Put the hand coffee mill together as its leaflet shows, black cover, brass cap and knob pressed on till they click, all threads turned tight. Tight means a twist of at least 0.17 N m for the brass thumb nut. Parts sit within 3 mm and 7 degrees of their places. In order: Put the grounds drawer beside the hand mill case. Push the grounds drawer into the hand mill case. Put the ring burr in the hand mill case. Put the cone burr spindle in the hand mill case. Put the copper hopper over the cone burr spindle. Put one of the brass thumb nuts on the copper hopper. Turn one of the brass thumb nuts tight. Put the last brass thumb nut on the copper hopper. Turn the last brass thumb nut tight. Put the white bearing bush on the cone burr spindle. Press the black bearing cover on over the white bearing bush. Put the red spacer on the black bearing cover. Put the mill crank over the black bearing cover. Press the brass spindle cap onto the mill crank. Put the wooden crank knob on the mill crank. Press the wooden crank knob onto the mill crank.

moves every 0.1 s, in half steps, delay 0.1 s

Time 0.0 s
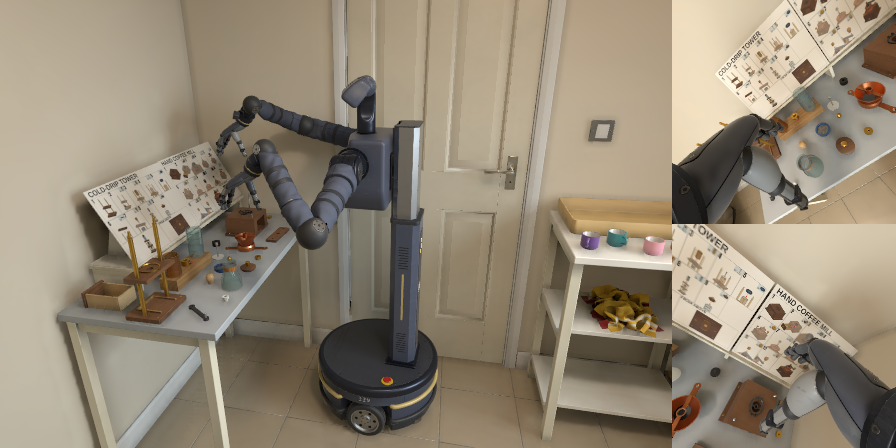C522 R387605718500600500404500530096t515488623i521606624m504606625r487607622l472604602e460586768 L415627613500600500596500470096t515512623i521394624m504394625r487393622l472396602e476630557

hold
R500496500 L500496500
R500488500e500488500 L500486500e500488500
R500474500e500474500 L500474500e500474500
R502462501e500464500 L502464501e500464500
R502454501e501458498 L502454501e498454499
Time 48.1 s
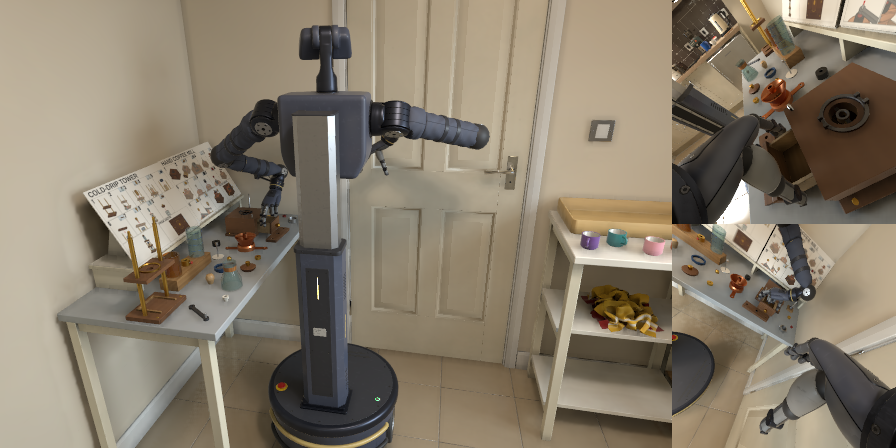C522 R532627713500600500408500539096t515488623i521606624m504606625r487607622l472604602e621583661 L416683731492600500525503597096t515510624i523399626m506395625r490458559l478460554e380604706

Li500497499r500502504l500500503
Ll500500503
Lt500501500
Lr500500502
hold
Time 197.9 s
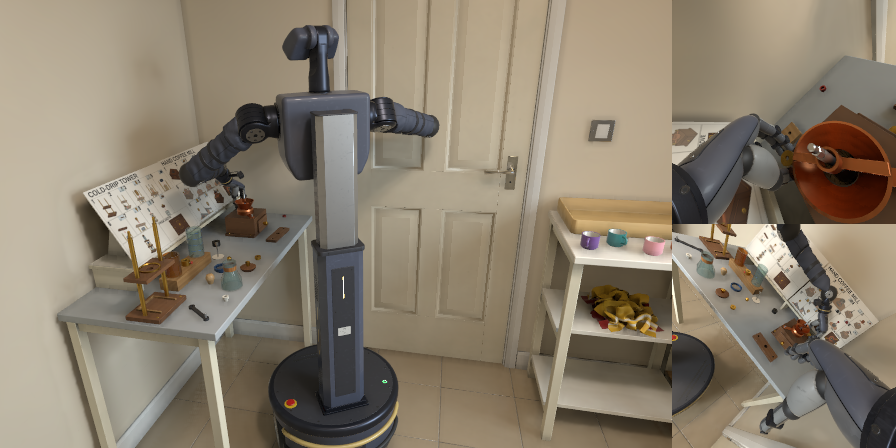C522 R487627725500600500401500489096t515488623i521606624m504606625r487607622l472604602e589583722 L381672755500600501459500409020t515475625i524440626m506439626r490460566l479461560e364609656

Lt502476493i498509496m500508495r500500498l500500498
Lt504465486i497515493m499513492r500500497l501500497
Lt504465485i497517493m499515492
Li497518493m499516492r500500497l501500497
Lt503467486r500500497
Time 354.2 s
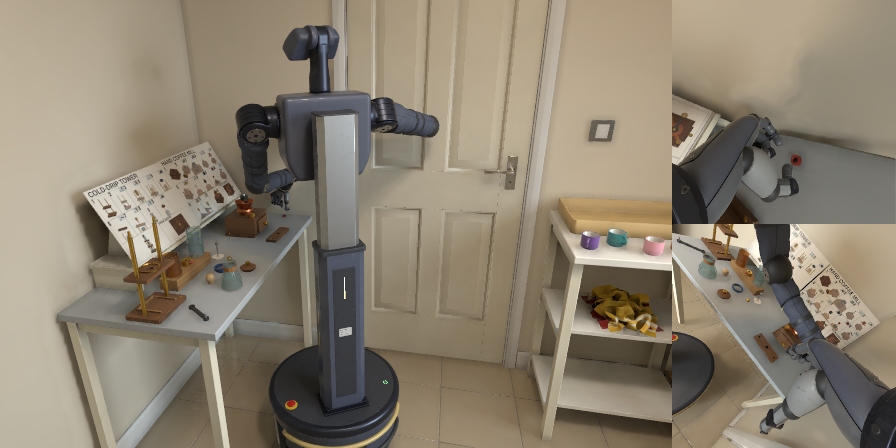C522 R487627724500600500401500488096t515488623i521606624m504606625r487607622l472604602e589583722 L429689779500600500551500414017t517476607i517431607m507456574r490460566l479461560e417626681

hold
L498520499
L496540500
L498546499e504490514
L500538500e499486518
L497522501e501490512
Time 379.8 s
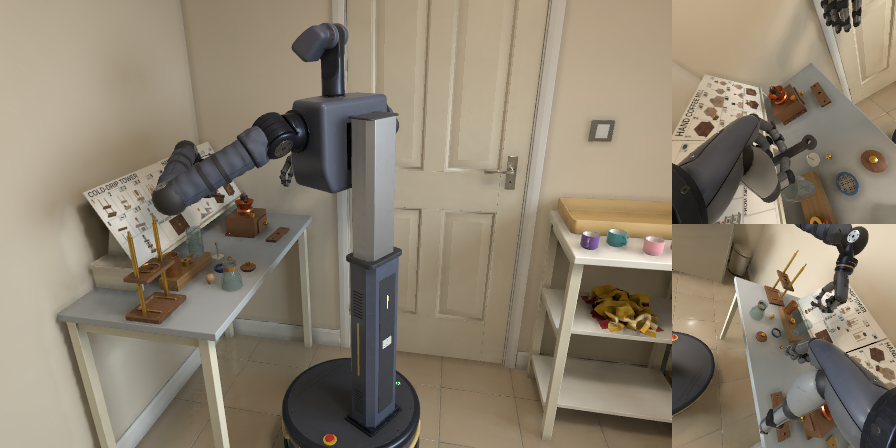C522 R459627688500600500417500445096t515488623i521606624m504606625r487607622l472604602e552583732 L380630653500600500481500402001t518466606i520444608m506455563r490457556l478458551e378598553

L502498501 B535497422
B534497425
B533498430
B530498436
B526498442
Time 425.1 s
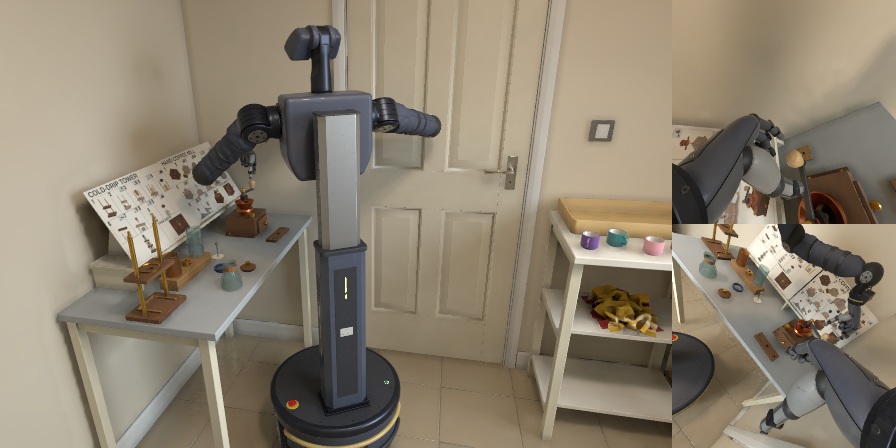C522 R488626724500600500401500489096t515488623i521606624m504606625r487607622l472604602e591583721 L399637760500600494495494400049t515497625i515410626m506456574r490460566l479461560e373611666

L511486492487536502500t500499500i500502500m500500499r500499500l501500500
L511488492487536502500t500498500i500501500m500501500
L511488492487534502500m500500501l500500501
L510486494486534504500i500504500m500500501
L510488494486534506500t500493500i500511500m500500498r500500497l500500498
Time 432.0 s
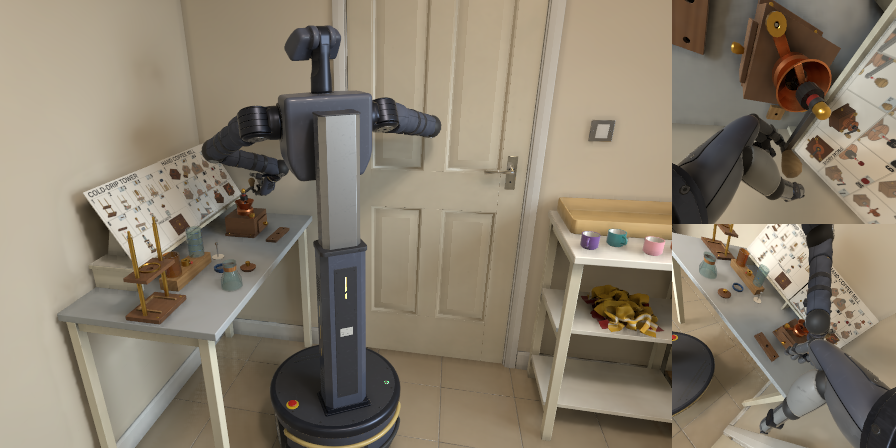C522 R489626724500600500401500489096t515488623i521606624m504606625r487607622l472604602e591583721 L398651761428500570500400500041t515500625i515431625m506457574r490460566l479461560e378595687

Lt502465495i505529486m500500497r500500497l501499497
Lt503464492i505532485m500500497r500500497l501499498
Lt505464492i506532485m500500497r500500497l501499498
Lm500500497r500500497l500500498
Li506533484m500500497r500500497l500500498
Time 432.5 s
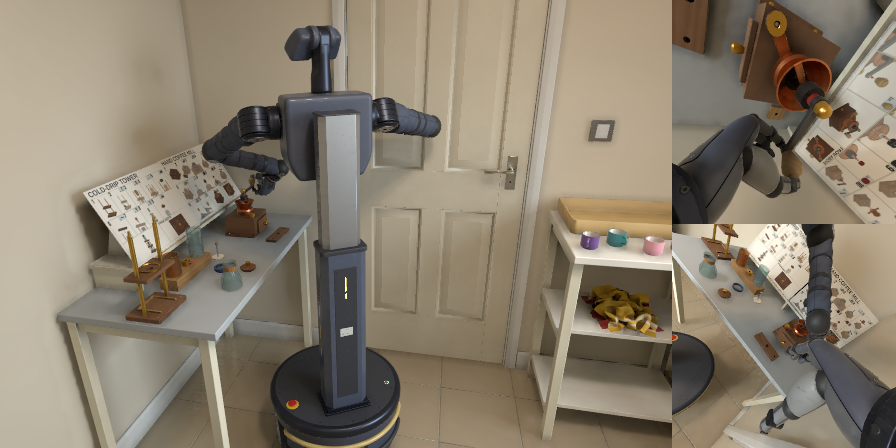C522 R489626724500600500401500489096t515488623i521606624m504606625r487607622l472604602e591583721 L398651761428500570500400500027t513490625i516439624m506457569r491460561l479460555e378595687

Lm500500497l500500498
Lm500500497r499499498l500499498
Lt506463492i506532484l500499498
Lm500499498
L500500500502500501500r500499499l500499499
Lt507464492i506532483m500499499
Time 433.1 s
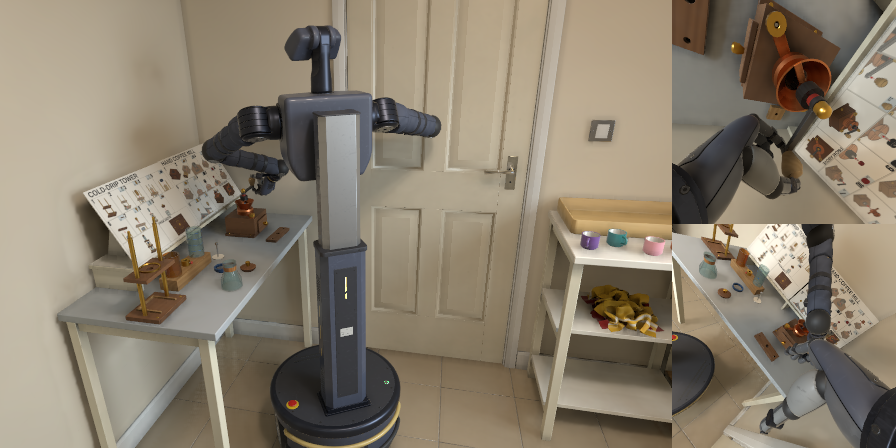C522 R489626724500600500401500489096t515488623i521606624m504606625r487607622l472604602e591583721 L398651761428501570500400500027t513490625i516439625m506457564r490459557l479459552e378595687

Lr500499499
Lr500498499
Lt507463492
Li506531484
hold
hold
hold
Lt507463492
hold
hold
hold
Lt508463492
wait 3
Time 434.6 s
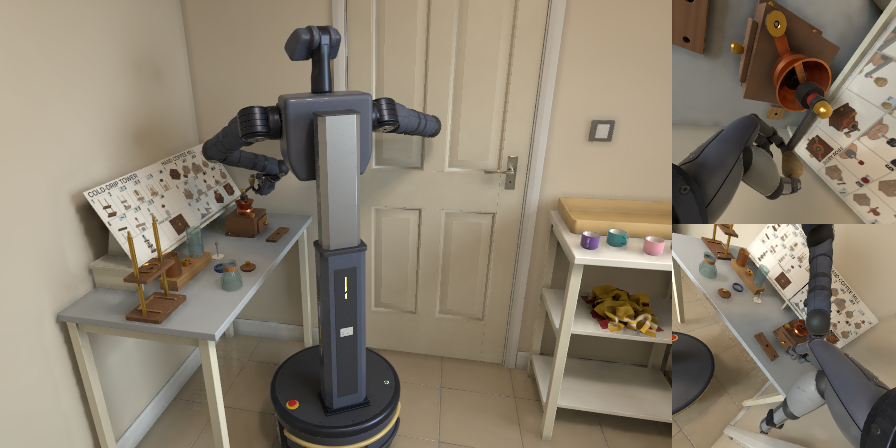C522 R489626724500600500401500489096t515488623i521606624m504606625r487607622l472604602e591583721 L398651761428500570500400500028t514491624i516439624m506455563r490457556l478458551e378595687

L499500497
hold
hold
hold
hold
hold
hold
Lt508463492
hold
hold
hold
Lt509462492i506531484
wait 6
L502496496
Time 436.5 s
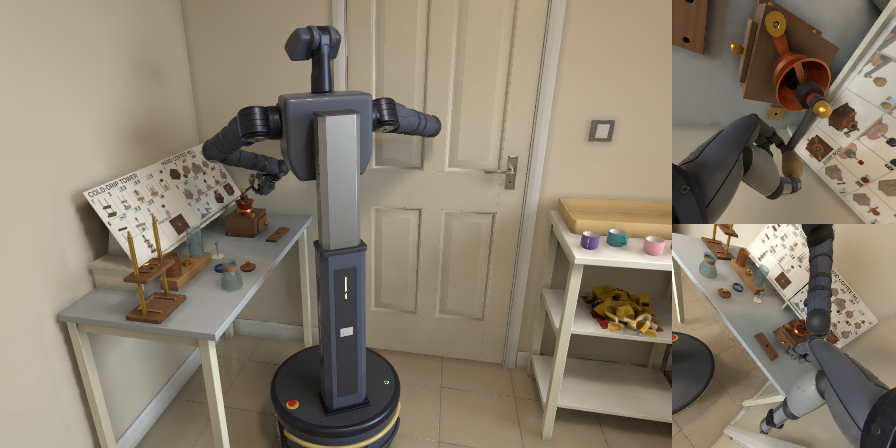C522 R489627724500600500401500489096t515488623i521606624m504606625r487607622l472604602e591583721 L398651761428500570500400501028t514491625i516440624m507455563r490457556l478458551e378595687

L503492495t508469495i505526489
Lt508474497i504522491
L500498496t506478498i503519493
Lt506481498i503517494
Lt505482499i502515495
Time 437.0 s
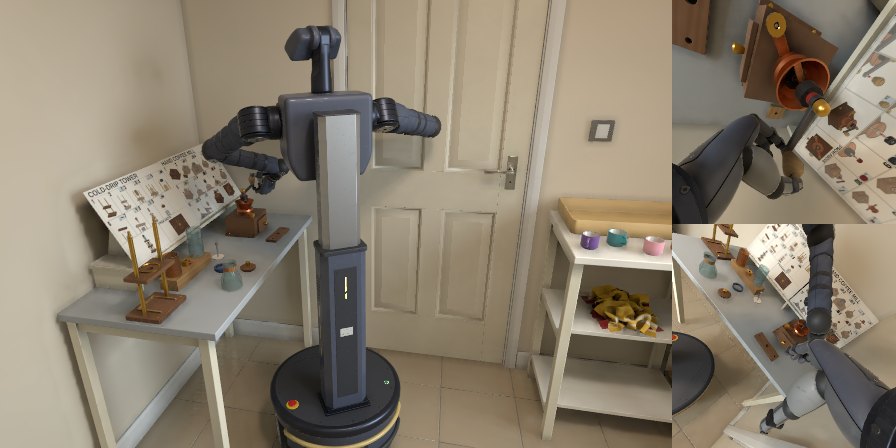C522 R489627724500600500401500489096t515488623i521606624m504606625r487607622l472604602e591583721 L398650761428500570500400500029t516492625i516439625m507455563r490457556l478458551e378595687

Lt505483499i502514495
Lt505485499i502513495
Li502512496
Lt505486499
Lt504486499
Li502511496
hold
Lt504486500
L499500497500500500500
hold
L501498498
Lt503486499
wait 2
L500500500500500500500t503487499
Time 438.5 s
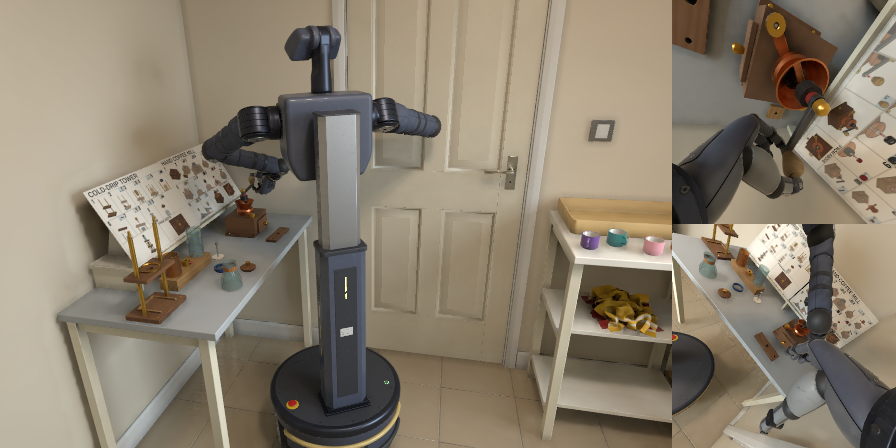C522 R489627724500600500401500489096t515488623i521606624m504606625r487607622l472604602e591583721 L398649761428500570500400501030t516492625i516439624m507455563r490457556l478458551e378594687

hold
Lt502487499
hold
Lt502490500i501509498
Lt500497500i500503499
Lt500501500i500499500
Lt500502500i500498500
Lt500503500i500497500
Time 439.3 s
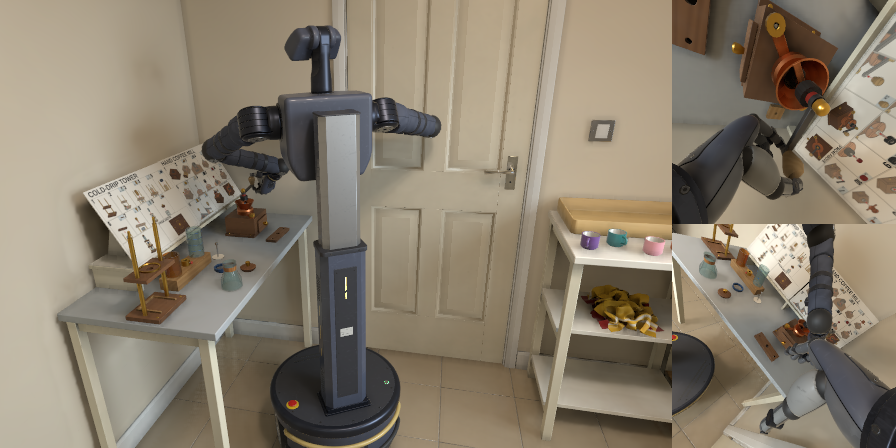C522 R489626724500600500401500489096t515488623i521606624m504606625r487607622l472604602e591583721 L398649761428500570500400501031t516493625i515438625m507455563r490457556l478458551e378594687

Lt501504500i500496500
Lt500510499i500477500m500501505r500502504l501502502
Lt499512499i500468499m500502507r500501504l500501503
Lt499507500i501469498m500502507r500502507l501502506
Lt499500500i500489499m500500506l500501504
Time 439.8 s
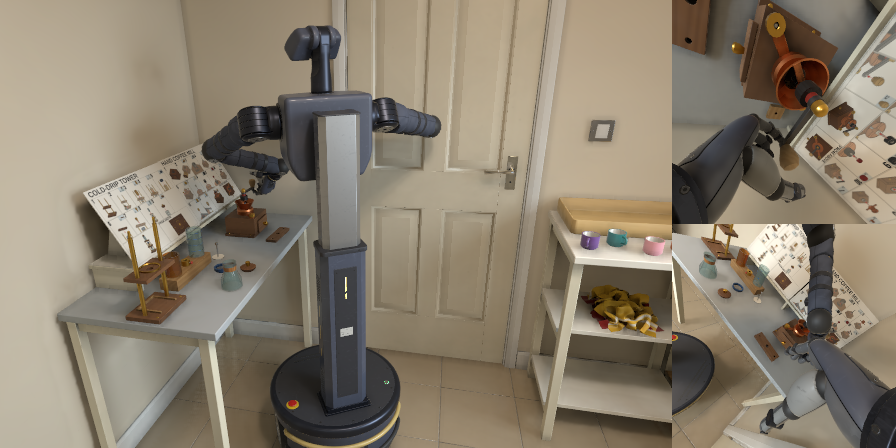C522 R489626724500600500401500489096t515488623i521606624m504606625r487607622l472604602e591583721 L398649761428500570500400501052t516503624i515414625m507457567r490459559l479459553e378595687

L503500495t500494501i500503501m500499504r500500503
L518500480503500499500t500494500m500499503r500500502l500500502
L536498463i500505501r500500502
L549486451t500498500l500500502
L556474446r500500502
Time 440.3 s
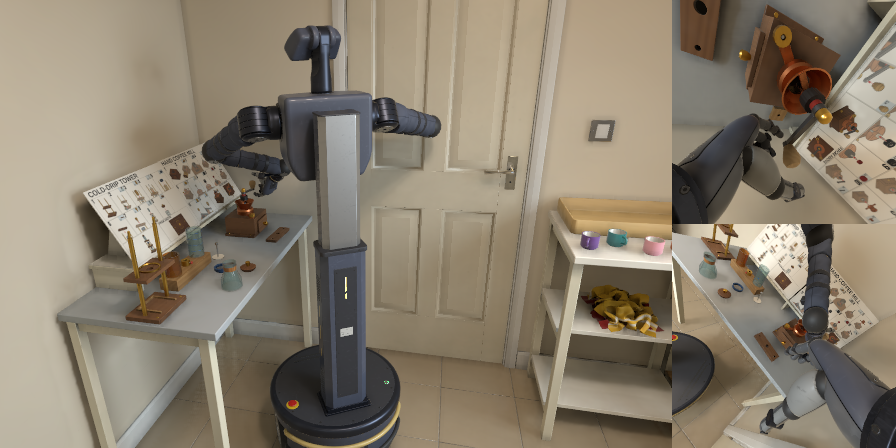C522 R488627724500600500401500489096t515488623i521606624m504606625r487607622l472604602e591583721 L401649758428500570500400500053t515500624i515406625m506457574r490459564l478460558e378596687

L556466446
L553464449
L548464453
L541468458
L524482477
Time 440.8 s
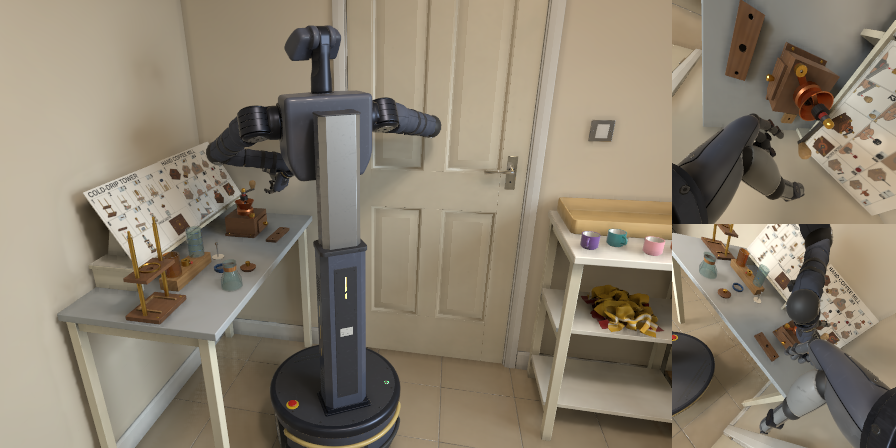C522 R489626724500600500401500489096t515488623i521606624m504606625r487607622l472604602e591583721 L416642744429500570500400500052t515499625i515408625m506457574r490459566l478460559e382598689

L508494493
L500500500
hold
hold
hold
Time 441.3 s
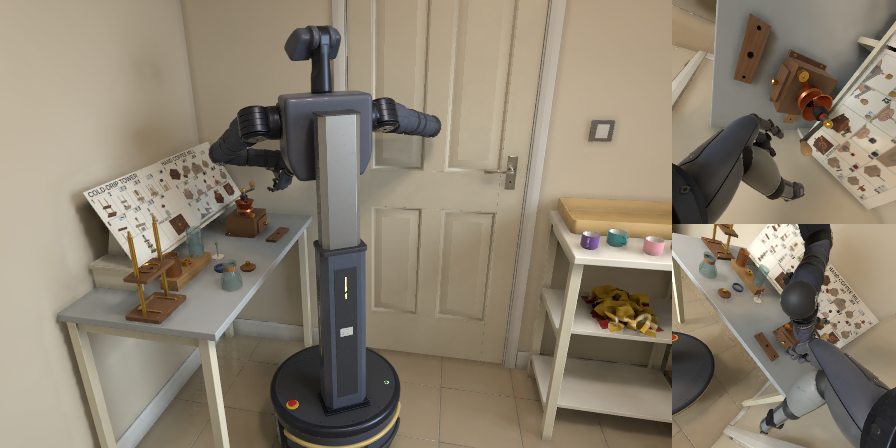C522 R488626724500600500401500489096t515488623i521606624m504606625r487607622l472604602e591583721 L420638740428500570500400500052t515499625i515408625m506457574r490459566l478460559e383598690

hold
hold
hold
hold
hold
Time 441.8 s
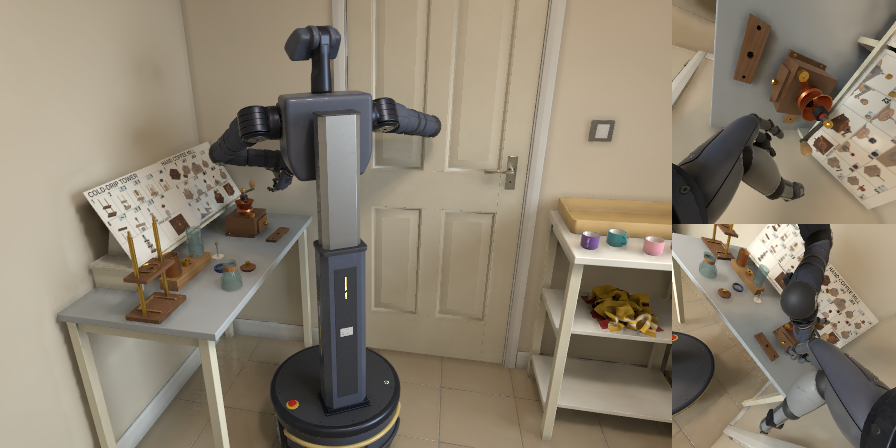C522 R489626724500600500401500489096t515488623i521606624m504606625r487607622l472604602e591583721 L420638740428500570500400500052t515499625i515408625m506457574r490459566l478460559e383598690

hold
hold
hold
hold
hold
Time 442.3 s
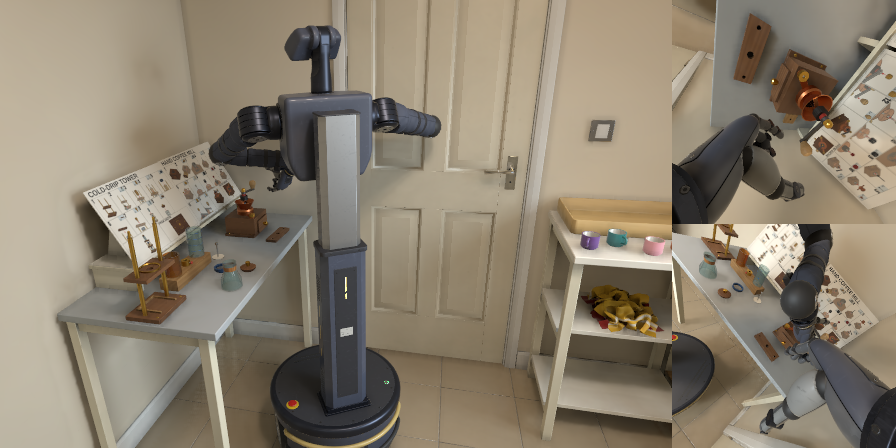C522 R488626724500600500401500489096t515488623i521606624m504606625r487607622l472604602e591583721 L420638740428500570500400500052t515499625i515408625m506457574r490459566l478460559e383598690

done
